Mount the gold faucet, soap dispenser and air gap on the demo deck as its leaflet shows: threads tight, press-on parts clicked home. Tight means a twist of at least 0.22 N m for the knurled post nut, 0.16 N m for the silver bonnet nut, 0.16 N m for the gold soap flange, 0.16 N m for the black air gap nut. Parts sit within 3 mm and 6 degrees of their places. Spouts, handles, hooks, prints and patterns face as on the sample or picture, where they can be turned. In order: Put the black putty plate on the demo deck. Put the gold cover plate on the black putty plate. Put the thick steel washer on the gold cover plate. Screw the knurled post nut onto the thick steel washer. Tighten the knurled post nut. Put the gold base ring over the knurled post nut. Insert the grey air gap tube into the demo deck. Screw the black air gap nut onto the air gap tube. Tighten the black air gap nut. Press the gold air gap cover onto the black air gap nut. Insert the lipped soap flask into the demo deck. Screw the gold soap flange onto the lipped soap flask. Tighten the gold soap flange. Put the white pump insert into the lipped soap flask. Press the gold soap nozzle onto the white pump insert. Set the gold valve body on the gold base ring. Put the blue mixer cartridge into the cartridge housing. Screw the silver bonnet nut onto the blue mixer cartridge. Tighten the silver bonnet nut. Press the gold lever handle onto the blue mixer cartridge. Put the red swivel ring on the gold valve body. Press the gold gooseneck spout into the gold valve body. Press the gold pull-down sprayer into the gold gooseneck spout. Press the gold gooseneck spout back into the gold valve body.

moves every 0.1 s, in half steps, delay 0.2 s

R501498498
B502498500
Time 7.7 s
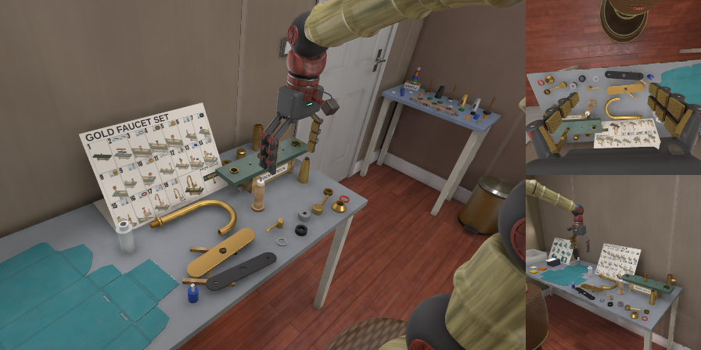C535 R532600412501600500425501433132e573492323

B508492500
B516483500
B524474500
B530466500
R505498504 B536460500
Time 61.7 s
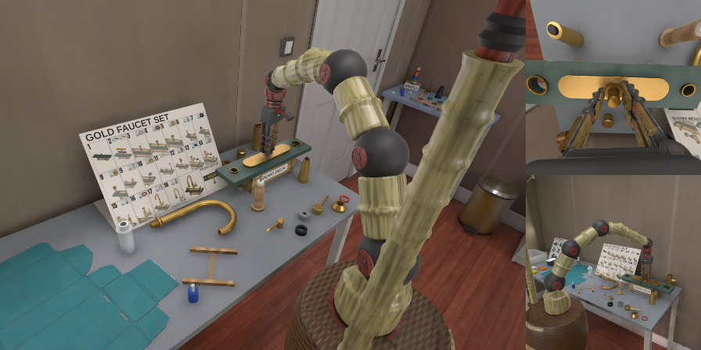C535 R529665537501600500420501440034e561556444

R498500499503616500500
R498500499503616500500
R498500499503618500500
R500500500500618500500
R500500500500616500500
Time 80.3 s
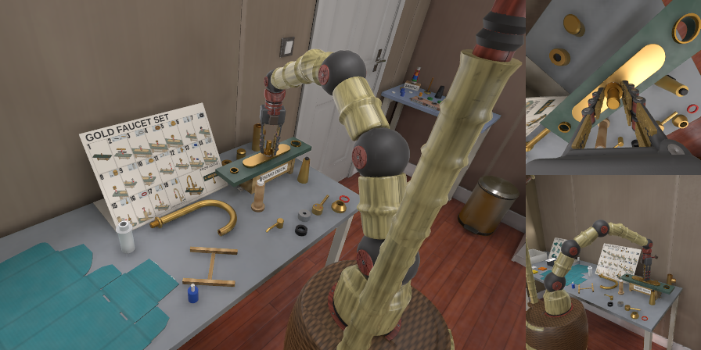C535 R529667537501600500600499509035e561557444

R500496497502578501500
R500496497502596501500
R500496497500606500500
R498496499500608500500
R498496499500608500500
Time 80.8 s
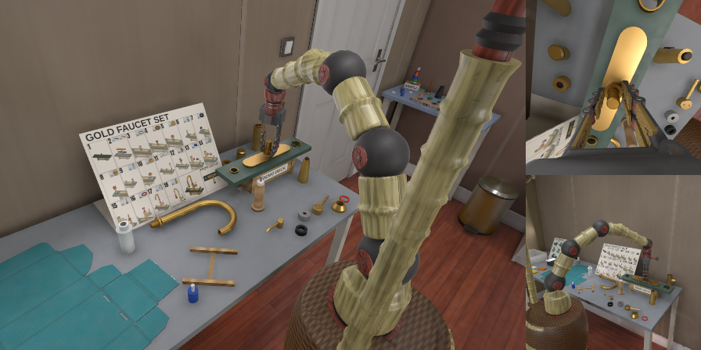C535 R529667537501600500583499445035e561557444

R498496499500608500500
R498496499500606500500
R500496497502606501500
R500496497502608501500
R500496497500608500500
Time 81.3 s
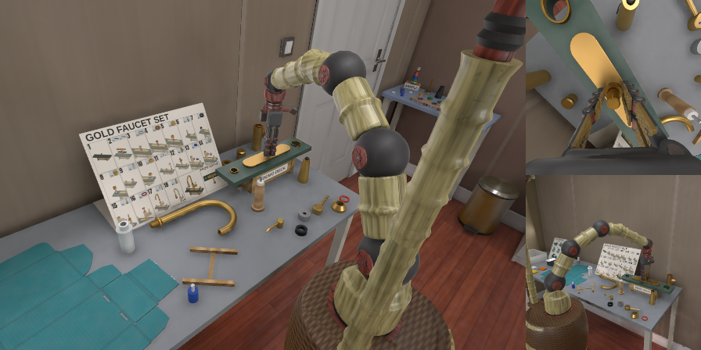C535 R529667537501600500494500400035e561557444

R498496499500608500500
R498496499501608498500
R500496497501608498500
R500496497503608500500
R500496497503608500500
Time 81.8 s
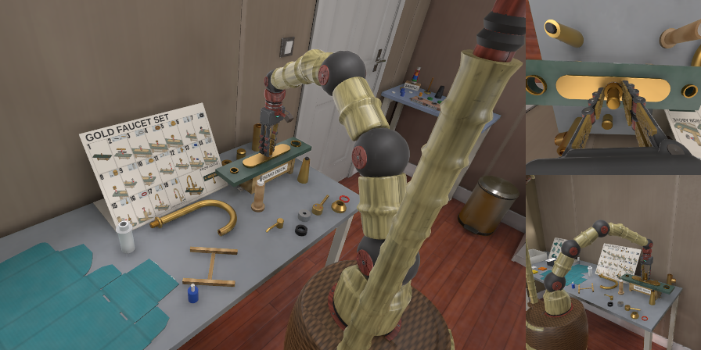C535 R529667537501600499421501439035e561557444

R500496497502606501500
R498496496500592500500
R497496497500570500500
R498496499500540500500
hold
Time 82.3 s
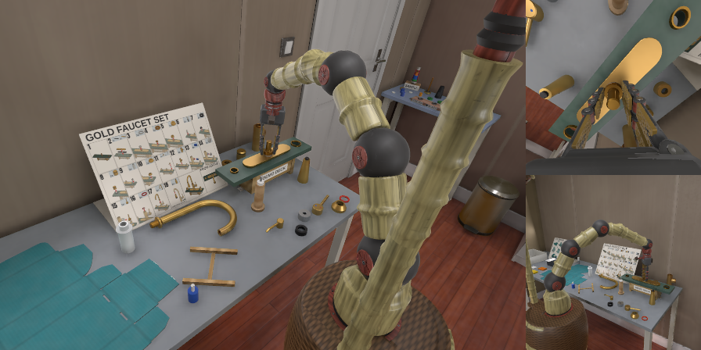C535 R529667537502600500402502519035e561557444

R498496496502504501500
R498496496502502501504
hold
R498496496500506500500
R498496496500524500500
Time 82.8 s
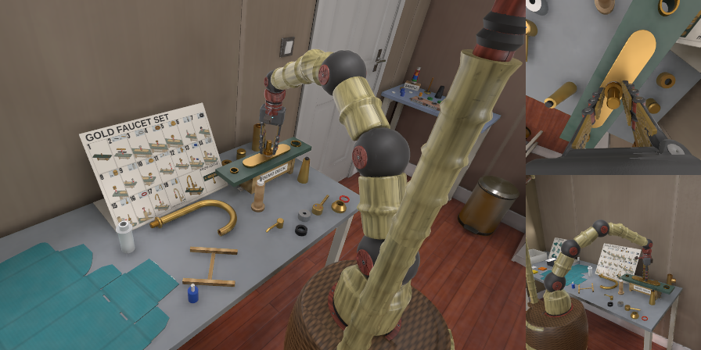C535 R529667537501600500402501522034e561557444

R498496496500548500500
R497496497502578501500
R498496499502598501500
R500496500502608501500
R498496499500612503500
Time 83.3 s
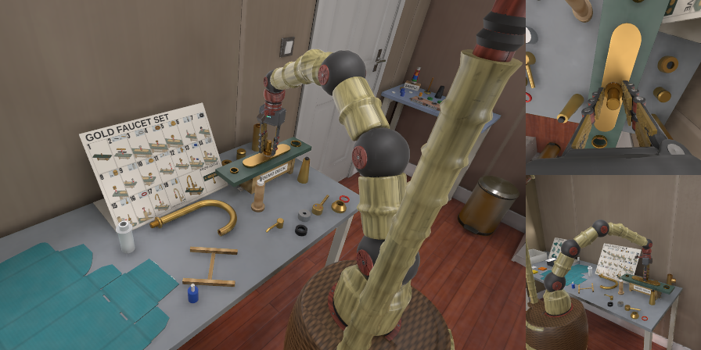C535 R529667537501600500430501572035e561557444

R498496499502610501500
R501496498500610500500
R498496499500612500500
R498496499500612500500
R500496497503610500500
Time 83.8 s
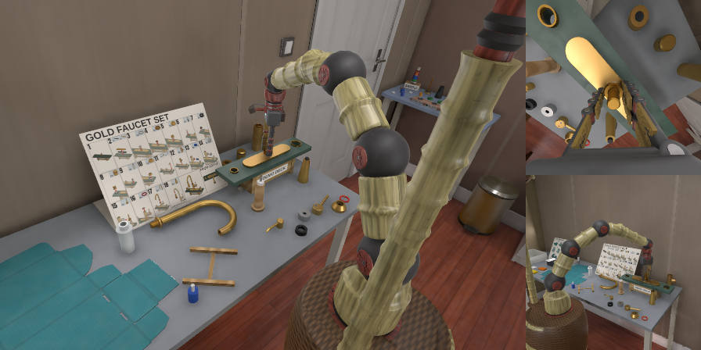C535 R529667537501600499519500598036e561557444

R498496499503608500500
R500496497501592498500
R501496496500570500500
R500496497502540501500
hold
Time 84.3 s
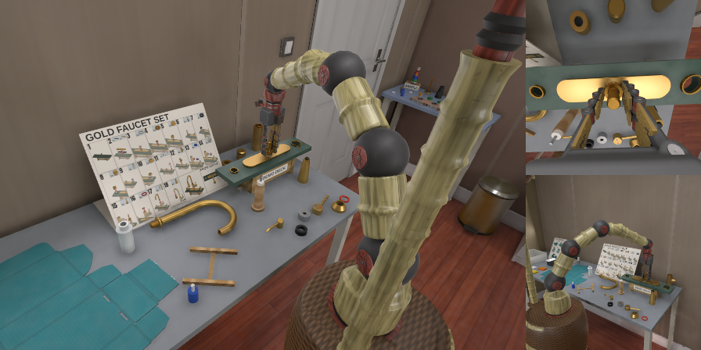C535 R529667537501600500582499558035e561557444

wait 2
R500496497500502500510
R500496497500498500509
R500496497500478500500
R500496497500454500500
R500496497500424500500
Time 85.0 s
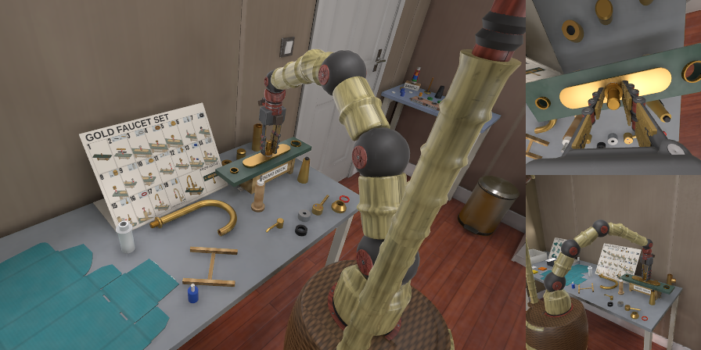C535 R529667537501600500578499563036e561557444

R500496497500404500500
R500496497500394500500
R500496497500392500500
R501496496500392500500
R501496496500392500500
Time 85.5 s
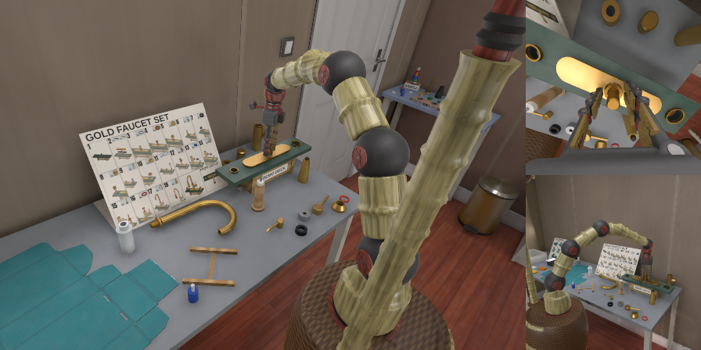C535 R529667537501600500513500599044e561557444

R503496497500392500500
R501496498500390500500
R500498497500392500500
R500498497500392500500
R500496497500392500500
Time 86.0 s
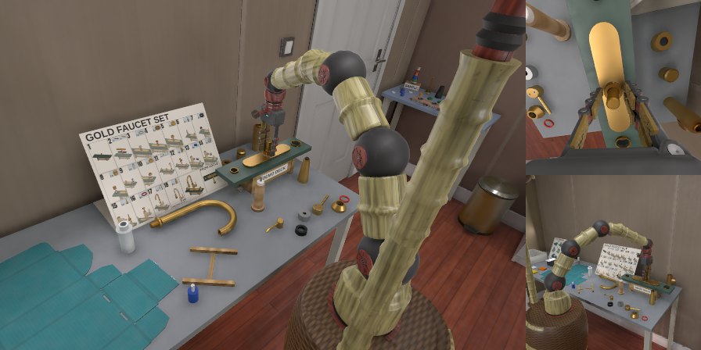C535 R529667537501600500420501560044e561557444

R500494497500392500500
R500496497500392500500
R500496497500392500500
R500496497500392500500
R500496497500392500485
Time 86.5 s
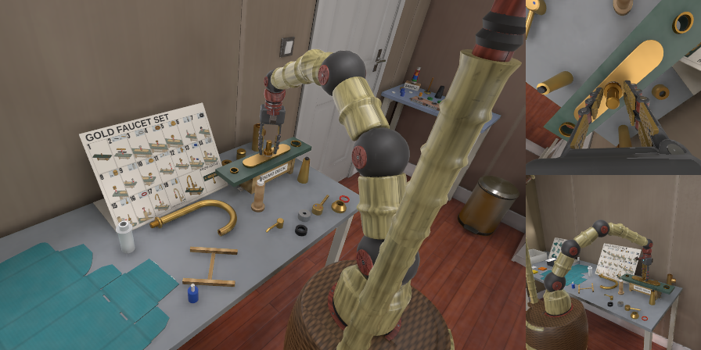C535 R529667537501600500405501469044e561557444

R501496496500392500500
R501496496500394500500
R500496497500410500500
R500498497500432500500
R500498497502462501500
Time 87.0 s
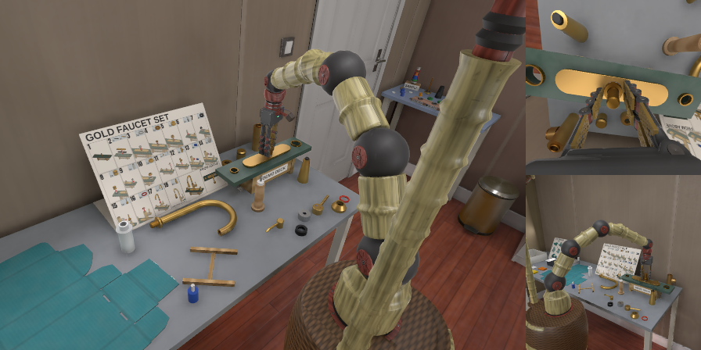C535 R529667537501600500462500407036e561557444

Re494500511
R500496497500498500492
hold
hold
R498496496500524500504
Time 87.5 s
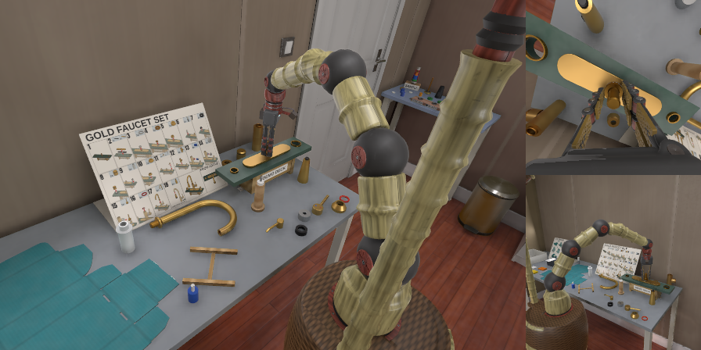C535 R529667537501600500473500404035e561556444

R498496496500550500500
R498496496500580500500
R500496497500498500500
hold
hold
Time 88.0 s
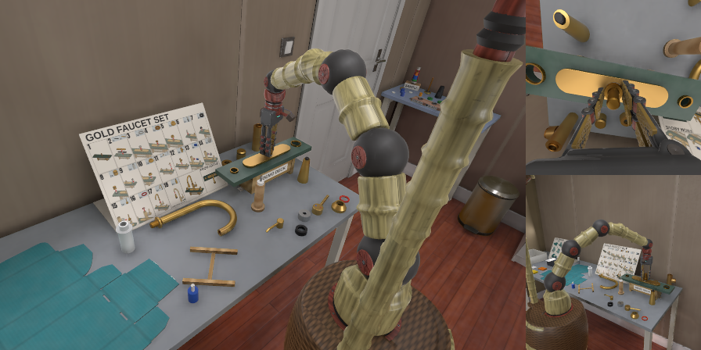C535 R529667537502600500449501414036e561556444

hold
hold
R500496497502512501500
R500496497502528501500
R500496497500548500500
R498496499500560500500
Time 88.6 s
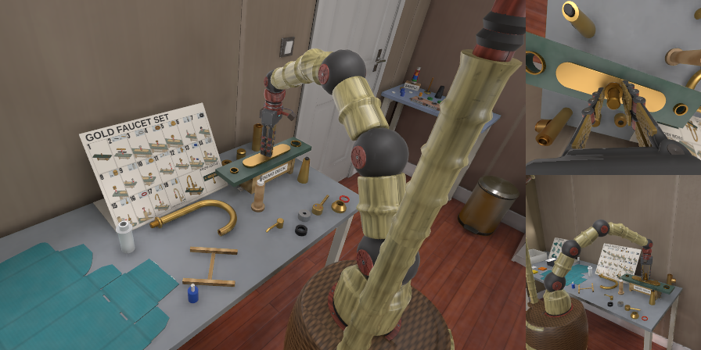C535 R529667536501600500449501414035e561556444

R498496499500556500500
R500496497502544501500
R501496496502526501500
hold
hold
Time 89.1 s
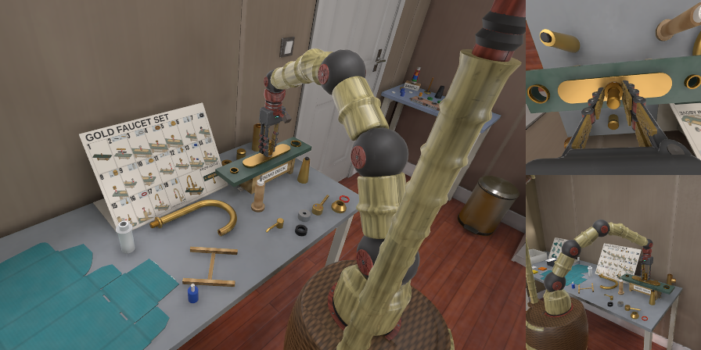C535 R529667537501600500422501437035e561556444

R500496497500502500515
hold
hold
hold
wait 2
R500496497
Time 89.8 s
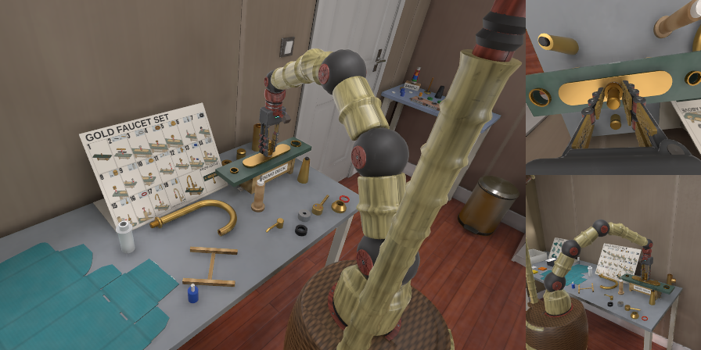C535 R529667537501600500422501438040e561556444

hold
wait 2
R500484497
R500474497500500500518
R492466504
R480470512
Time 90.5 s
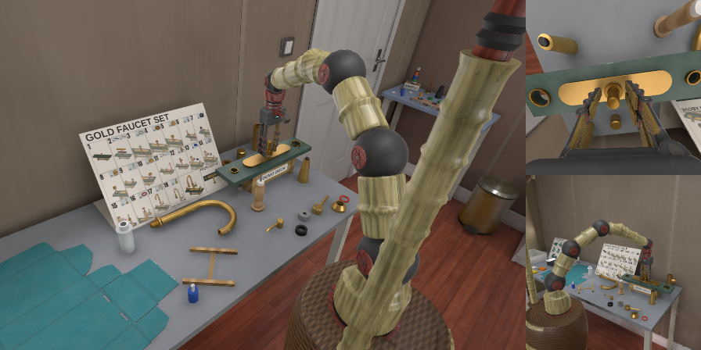C535 R529666537501600500421501438050e561556444

R458482532
R440500547
R426520555
R421528554
R427534538503502500500
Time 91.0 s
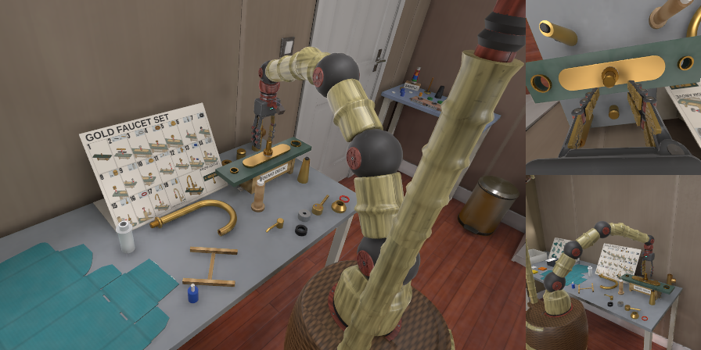C535 R518663546501600500421501438068e555565451

R437536520503504500500
R447540498502504501500
R452544486502504501500
R448550488502506501500
R437552497502506501500
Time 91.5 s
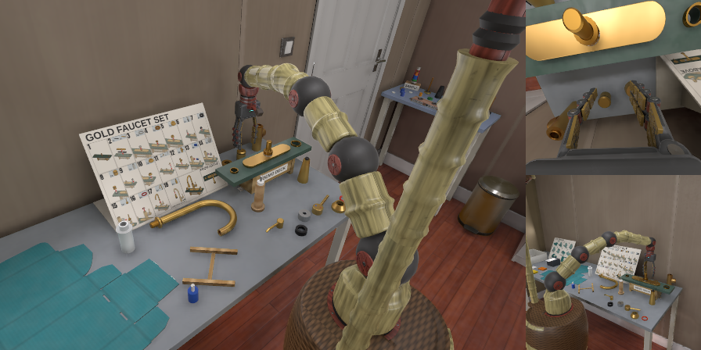C535 R503672552502600500420501440068e545580458

R442552498502506501500
R454546496
R471528494502502501500
R485514496
R495504496
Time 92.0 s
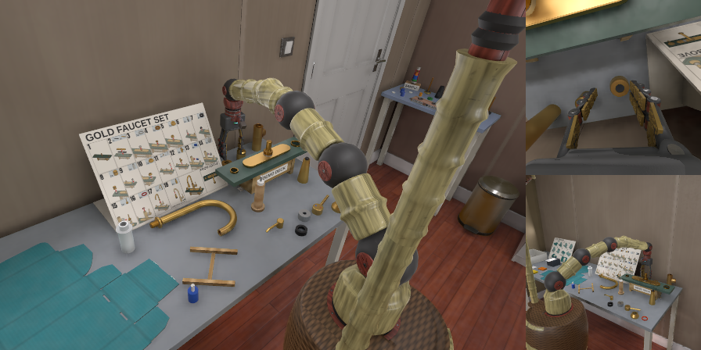C535 R489686551502600500417502444068e538592460

hold
hold
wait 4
R497506495
R495520493
R495538493500502500500
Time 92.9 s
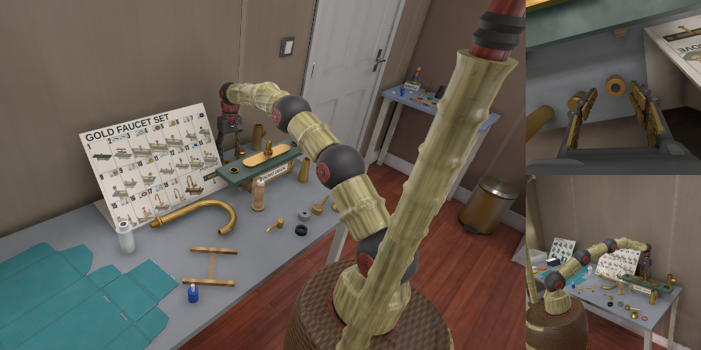C535 R488688551501600500417501444068e537593460

R497544495500502500478
R498536496
R501522496
R503508497
hold
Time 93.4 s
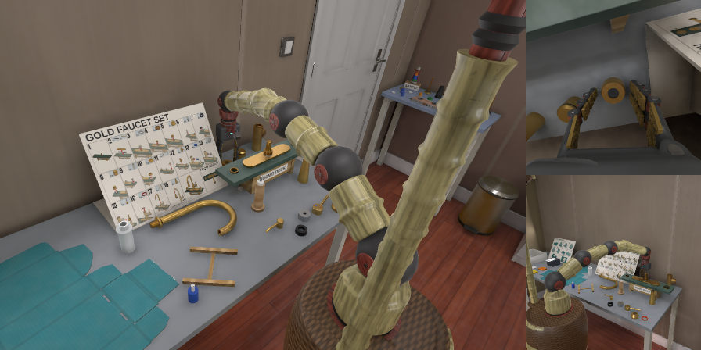C535 R487697551501600500417501445063e536598461

hold
R500496497500500500490
hold
hold
hold
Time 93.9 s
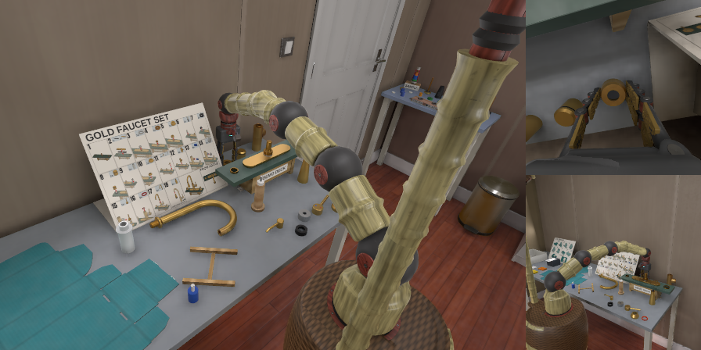C535 R487698551501600500417501445051e536598461

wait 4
R503498497
hold
hold
R503486497
R504470495
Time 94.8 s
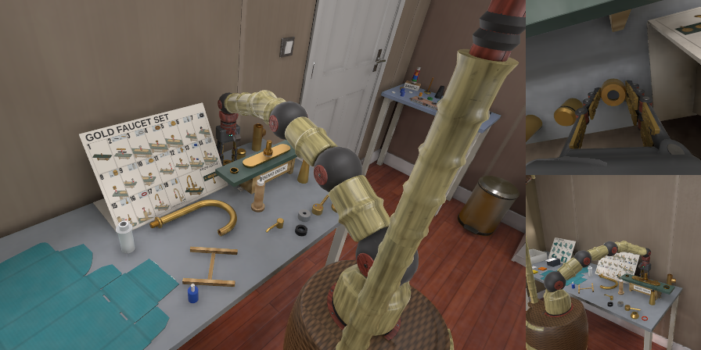C535 R487698551501600500417501445050e536598462

R511442496
R521420494
R539404491
R556400486
R564400486
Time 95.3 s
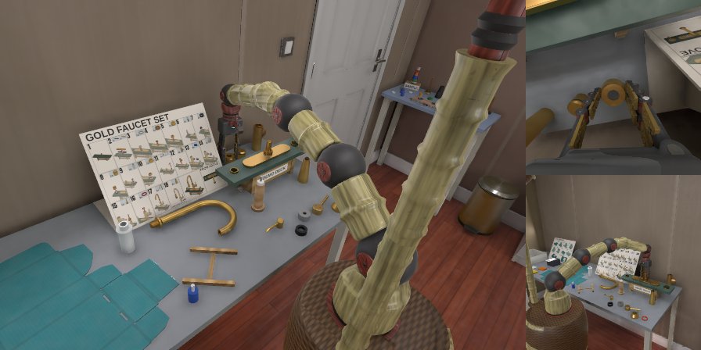C535 R493681550501600501417501445050e539587459

R562400484
R561402480
R562402479
R566406474
R570412472
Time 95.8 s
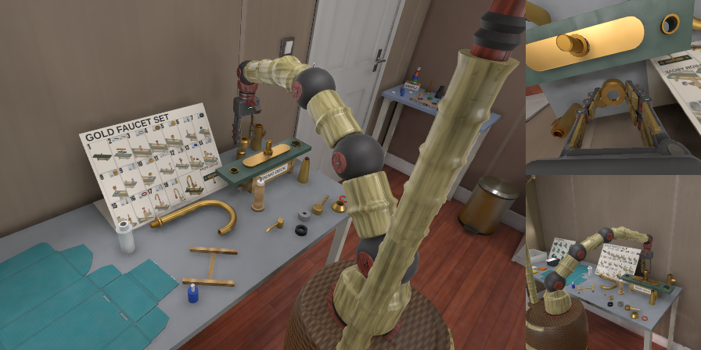C535 R508657545501600501417501445050e550567451

R572432469498502499500
R570454469
R563488471498502499500
R552510475
R535520483
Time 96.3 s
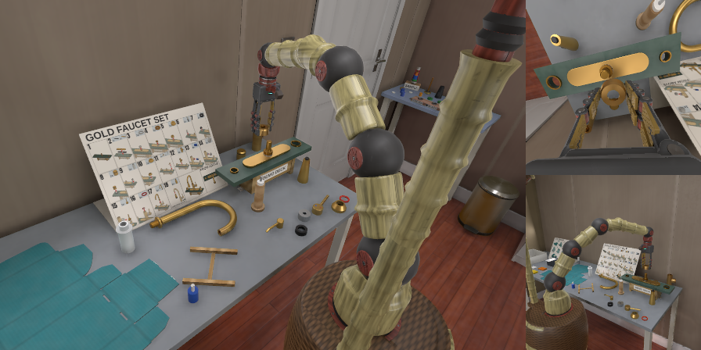C535 R526646538501600500416501446050e560553442

R519512490
R508506494
hold
hold
hold
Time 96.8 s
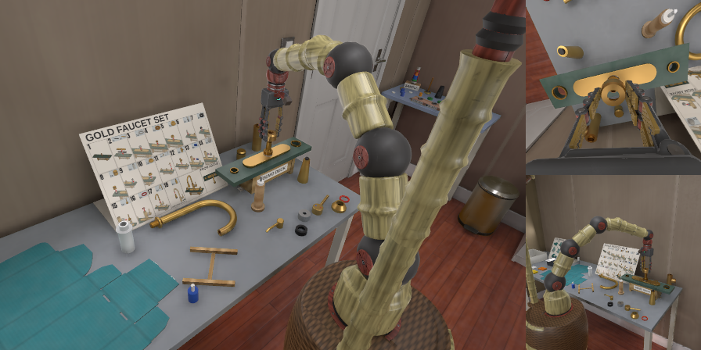C535 R529649537501600500416501446050e562551440

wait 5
R498496496
hold
hold
R500494497
hold
R500496497
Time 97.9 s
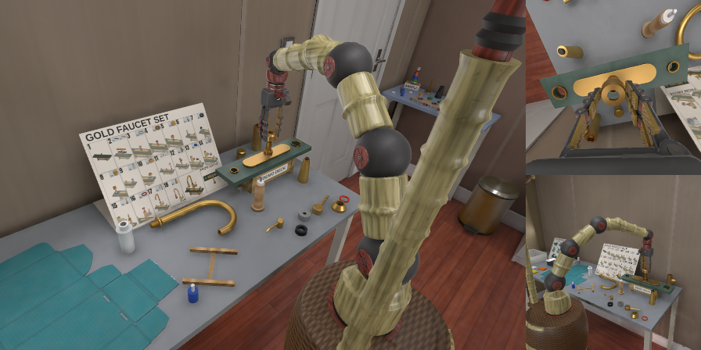C535 R529649536501600500416501446050e562551440

R500506497
R500516497
R500528497
R500534497
R501532496
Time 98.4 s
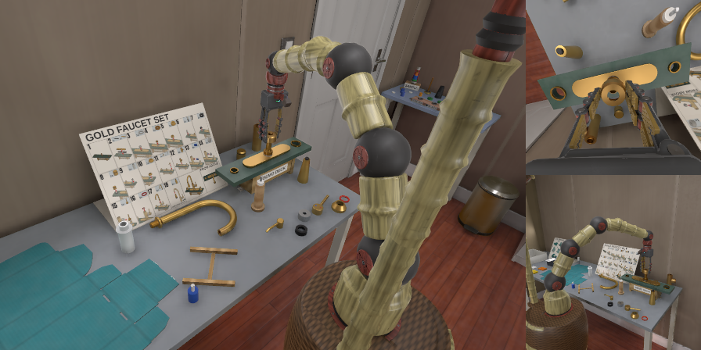C535 R529654537501600500416501446050e562552441

R501528496
R500530497
R500538497
R500540497
R501532498
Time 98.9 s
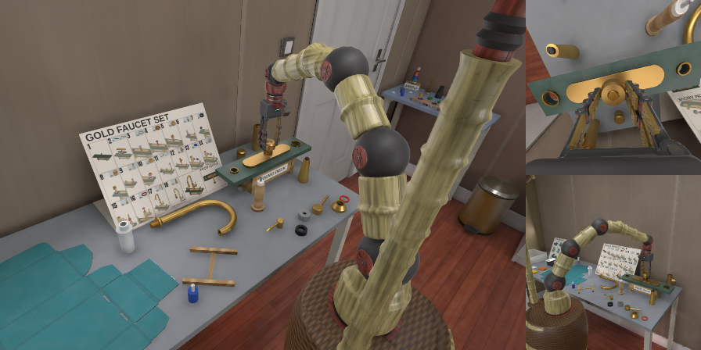C535 R529662536501600499416501446050e561555443

R501520498
R501510496
R500502497
hold
hold
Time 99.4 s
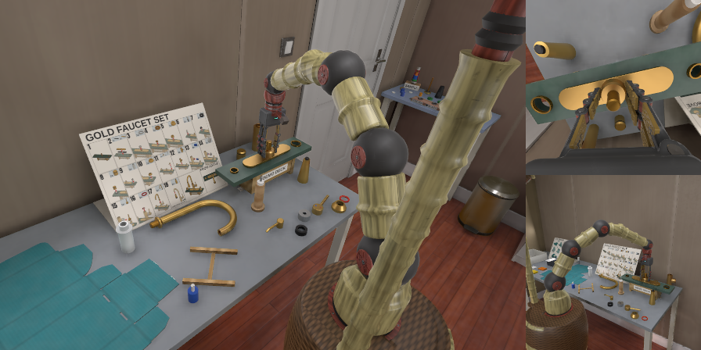C535 R529668536501600499416501446050e561557445

R500498497502502501515
hold
hold
hold
hold
hold
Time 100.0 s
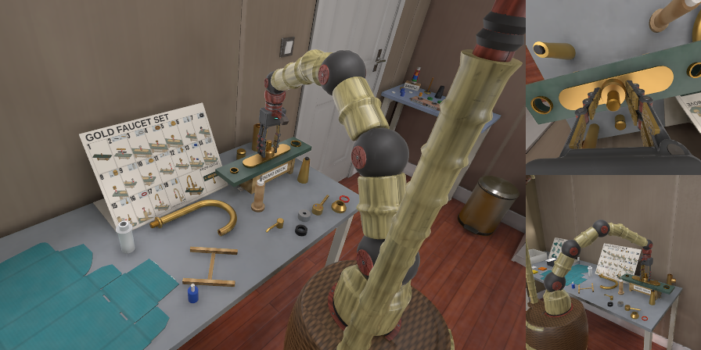C535 R529668537501600500416501446056e561557444

hold
hold
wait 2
R500486497
R500472497500498500477
R500448497
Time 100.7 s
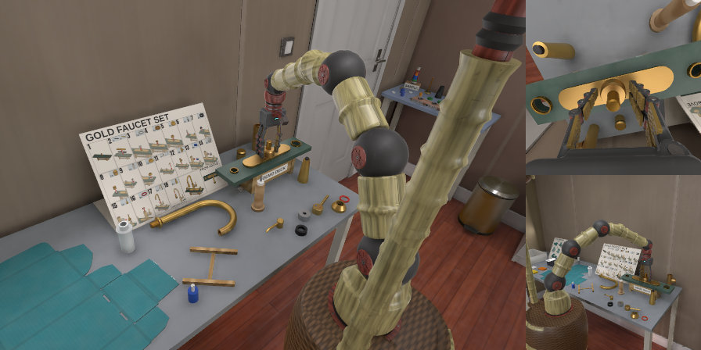C535 R529668536501600500416501446065e561557444

R498430496
R497416495
R491412492500498500500
R483422489501496498500
R476444482500492497500
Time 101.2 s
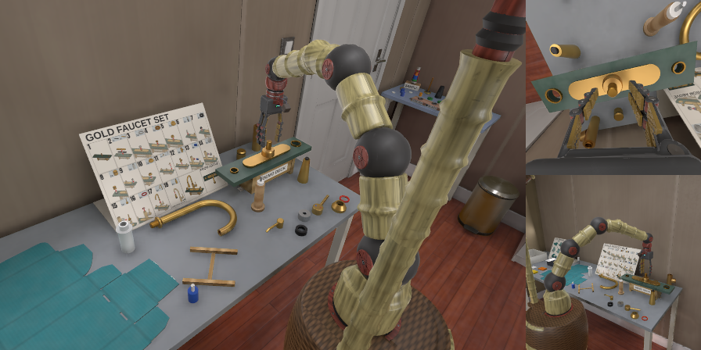C535 R528649536501600501416501445053e562551440

R461476472498488499500
R448500465500486500500
R433520452500482500500
R424528445500478500500
R422536443500478500500
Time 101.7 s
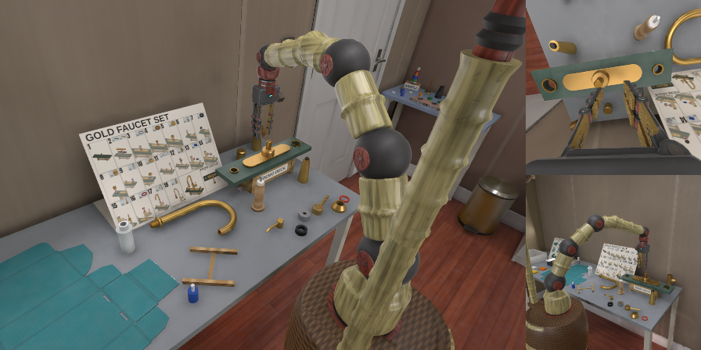C535 R515647528502600500424501435042e558549435

R428538448499480502500
R442534457499482502500
R454524467499486502500
R471516476499490502500
R482508485
